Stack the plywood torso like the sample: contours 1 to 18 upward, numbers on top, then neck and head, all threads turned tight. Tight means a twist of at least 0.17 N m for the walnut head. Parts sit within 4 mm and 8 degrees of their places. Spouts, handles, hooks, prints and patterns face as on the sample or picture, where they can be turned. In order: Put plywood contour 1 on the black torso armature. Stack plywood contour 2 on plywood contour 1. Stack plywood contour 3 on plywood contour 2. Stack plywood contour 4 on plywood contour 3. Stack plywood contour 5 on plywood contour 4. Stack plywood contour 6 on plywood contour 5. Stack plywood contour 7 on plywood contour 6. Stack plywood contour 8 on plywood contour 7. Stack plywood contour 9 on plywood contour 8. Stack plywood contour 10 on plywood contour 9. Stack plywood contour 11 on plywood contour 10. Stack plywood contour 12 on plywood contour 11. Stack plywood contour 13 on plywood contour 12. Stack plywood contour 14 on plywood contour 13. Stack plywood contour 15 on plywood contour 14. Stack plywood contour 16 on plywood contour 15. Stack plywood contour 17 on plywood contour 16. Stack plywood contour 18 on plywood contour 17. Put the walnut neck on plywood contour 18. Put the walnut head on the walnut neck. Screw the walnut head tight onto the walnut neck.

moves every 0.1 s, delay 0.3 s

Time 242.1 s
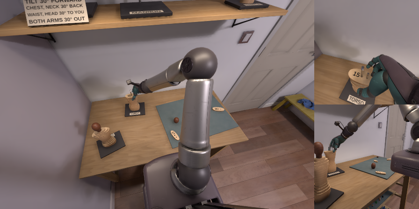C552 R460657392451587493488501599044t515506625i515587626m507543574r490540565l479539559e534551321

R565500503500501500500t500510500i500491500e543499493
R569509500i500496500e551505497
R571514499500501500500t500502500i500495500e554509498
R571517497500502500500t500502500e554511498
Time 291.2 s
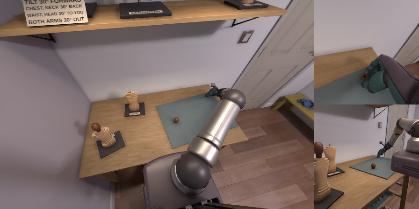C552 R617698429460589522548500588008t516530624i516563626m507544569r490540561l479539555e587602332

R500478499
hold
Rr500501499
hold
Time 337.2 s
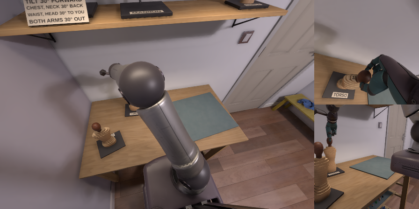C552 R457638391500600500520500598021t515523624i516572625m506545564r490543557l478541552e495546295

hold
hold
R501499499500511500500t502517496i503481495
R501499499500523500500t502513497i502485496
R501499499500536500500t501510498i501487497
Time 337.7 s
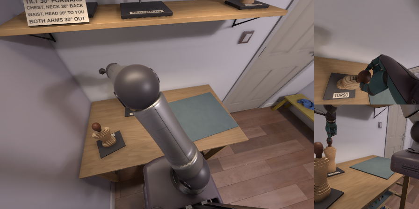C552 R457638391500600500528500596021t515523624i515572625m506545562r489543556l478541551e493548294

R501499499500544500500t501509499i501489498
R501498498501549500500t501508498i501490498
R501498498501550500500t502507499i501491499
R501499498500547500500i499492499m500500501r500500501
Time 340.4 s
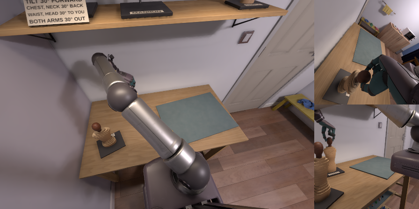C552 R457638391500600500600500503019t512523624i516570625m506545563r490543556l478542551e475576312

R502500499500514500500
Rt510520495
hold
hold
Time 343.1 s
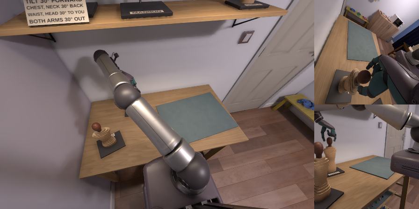C552 R457638391500600500597500477036t516512624i515582625m506544572r490541561l478539556e476583320

R502496499500466500500r500500502l500500502
R502496499501450500500r500500502e502448455
R502496498501439500500
R501497498501434499500r500499501
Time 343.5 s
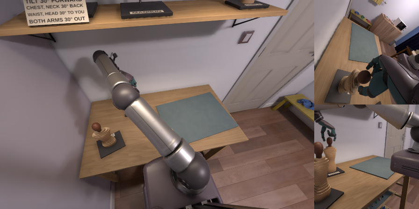C552 R457638391500600500599500488035t515512624i515582625m506543574r490541563l479539558e476581317

R501498498500432499500r500499501
R500499498500431499500
R500499498501431499500
R500500497501431500500
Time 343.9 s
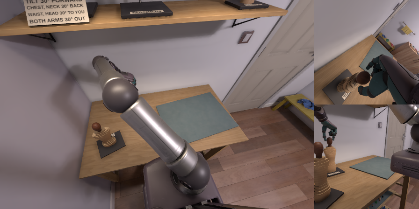C552 R457637392499600500582501557035t515512624i515582625m506544574r490540566l479539559e480560300

R500500497501432500500
R500499498501433500500
R501498499502438500500
R501497499502444501500
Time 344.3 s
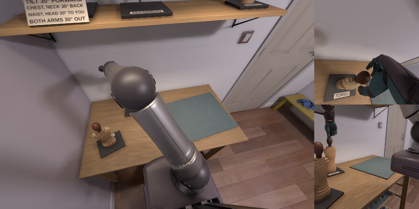C552 R457637391500600499530501595035t515512624i515582625m506544574r490540566l479539559e490549295

R501497500502448501500
R501497500501449501500
R501497501501448501500
R501496501500445502500
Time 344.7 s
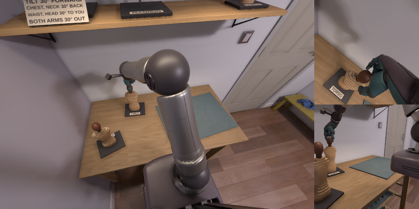C552 R456638391501600499464501593035t515512624i515582625m506544574r490540566l479539559e509543301

R501495501500440502500
R502494501500436503500
R502494501500433503500
R503495501499432503500
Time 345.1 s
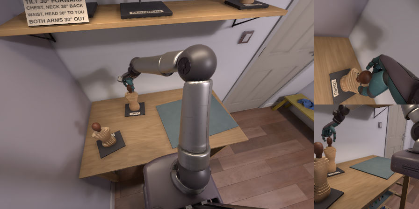C552 R456638390503600500414502551035t515512624i515582625m506544574r490540566l479539559e534550319

R503497501499431502500
R503499500499434501500
R503501499499439500500
R503502499499449500500t500512500i500488500
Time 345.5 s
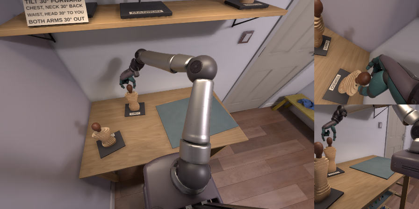C552 R455637391501600501401501489035t515512624i515582625m506544574r490540566l479539559e542563332

R503503498499459500500
R503503498499471500500t500501500i500499500
Rt500503499i501497499m500500498r500500498l500500499
R501501499499495500500t500503499m500500497r500500497l501500497
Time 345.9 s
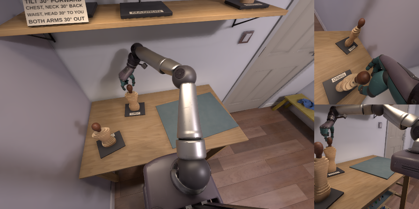C552 R456637391500600502427501432027t515517624i515576625m506544574r490540566l479539559e531580343

R502500500499505499500t500506499i500494499m500500497r500500497
R501500499500511500500i500497500m500500497r500500497
R502499499500515500500m500500497r500500497l500501498
R502499499500516500500t501505500m500500497
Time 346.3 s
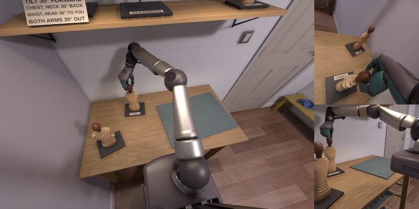C552 R456638391499600501440500420022t515520624i515571624m506544571r490540563l479539557e524586345

R501499499500516500500i500497500m500500497r500501498l500501498e520492497
R501499499500516500500t503505500i500496500
R501499499500517501500
R501499499500514501500r499501499
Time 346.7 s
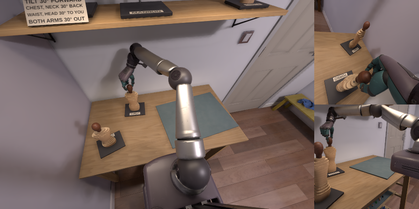C552 R456638391500600501429500429021t513521624i515571625m506544568r490540561l479540555e528583344

Rt504506499
hold
R501499499500502500500t505506499
hold
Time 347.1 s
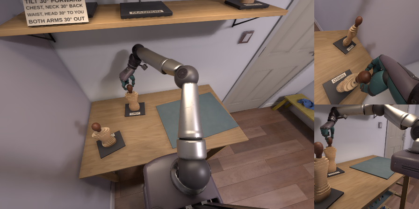C552 R456638391500600501418500443022t513521624i515571625m507544567r490541559l479540554e534580343

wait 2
Rt506511499i501491498
Rt507518497i502484496m500501499l500500499
R501499498500504500500t507521495i502481495m500501498r500501498l500501498
R501499498500511500500t507522495i502480495m500501497
R502499498500519501500r500501498l500501498
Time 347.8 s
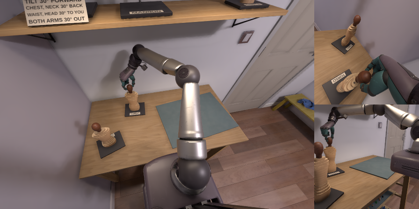C552 R456638391500600501417500444021t513521624i515571625m507544567r490541559l479540554e535579343

R502499499500525501500t508522495m500500498r500501498
R502499499500524501500t510522495
hold
hold
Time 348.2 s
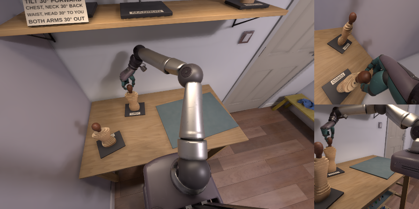C552 R456638391500600501410500457020t510522624i515570625m507545564r490543557l478542552e539576341

Rt512522495
R500500499500502500500
hold
hold
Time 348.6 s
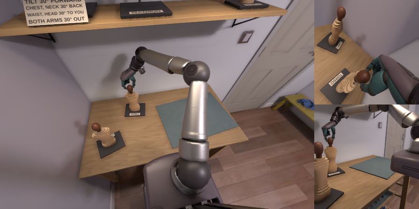C552 R456638391500600501405500470020t513522624i516569625m507545563r490543556l478542551e541572339

Rt505511498i501491498
Rt499500500i500500501
Rt500498500i500502500
Rt500496500i500504500
Rt502491499i500511499m500499503r500499502l500500501
R501499499t503488500i500513500m500500506r500500504l500500503
Rt503492500m500500506r500499504l501498505
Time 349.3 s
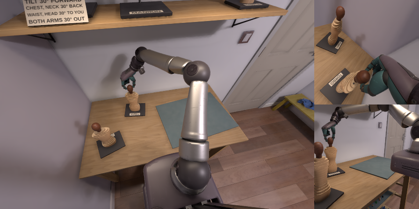C552 R456638391500600501404500470023t512519625i516570626m507545563r490543556l478542551e541572339

Rt501497500m500500506r500497504l501499503
Rt500501500m500499505r500498504l501498505
Rt500501500m500499504r500498504
Rm500500503r500500502
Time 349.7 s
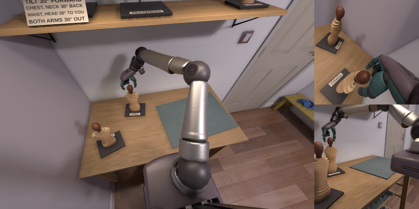C552 R456638391500600501404500471040t515509624i516584626m507544570r490541561l478540555e541572339

Rr500500502
R501494499t500489500i499511500l500500501
R501485499r500500502
R502471497t500491500
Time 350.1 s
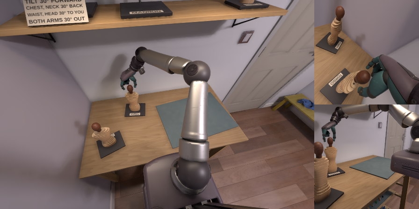C552 R456638391500600501404500471039t515510624i516584626m507543574r490540564l479539559e541572339

R503456495
R505453492t500489499i500511498
R507461490t500489499
R507475489i501509498
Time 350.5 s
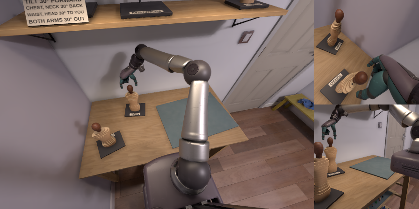C552 R456631390500600501404500471055t515499624i515594626m507544574r490540566l478539560e541569337

R507487490
R505494492
hold
hold
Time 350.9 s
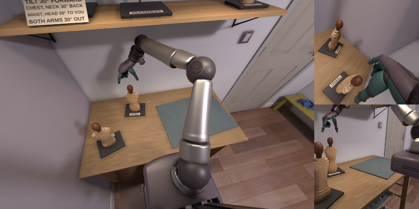C552 R458621388500600501404500471071t515489623i515605624m507544574r490540566l478539560e542565334

hold
hold
hold
hold
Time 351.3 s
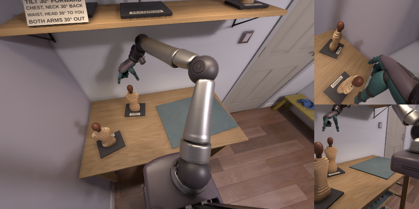C552 R459620387500600501404500471071t515488623i515606623m507544574r490540566l478539560e543564332

hold
hold
hold
hold
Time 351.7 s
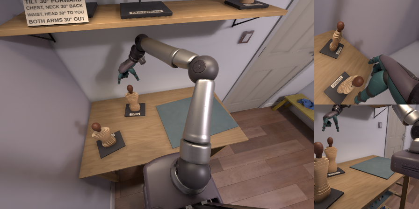C552 R459620387500600501404500471071t515488623i515606623m507544574r490540566l478539560e543564332

hold
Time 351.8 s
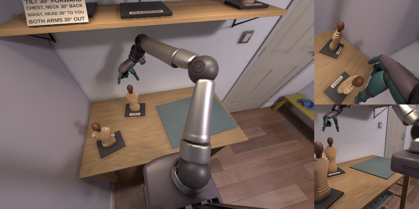C552 R459620387500600501404500471071t515488623i515606623m507544574r490540566l478539560e543564332

hold
hold
hold
hold
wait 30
done
